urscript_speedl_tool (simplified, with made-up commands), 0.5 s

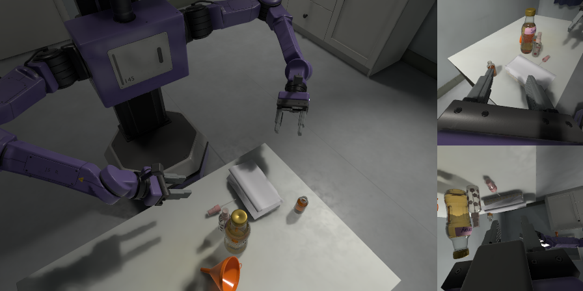R -101 702 398, 74 59 31, -38 0 92, 40. L 222 659 578, -22 42 -88, -91 23 33, 60. Camera 845, 0 79 62, 100 0 0

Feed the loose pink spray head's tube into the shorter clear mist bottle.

right: speedl(in_tool([0.036, -0.071, 0.128, -0.12, 0.05, -0.09]), a=5)
right: rq_move(146)
left: speedl(in_tool([-0.092, -0.066, 0.178, 0.12, 0.19, -0.32]), a=5)
left: rq_move(92)
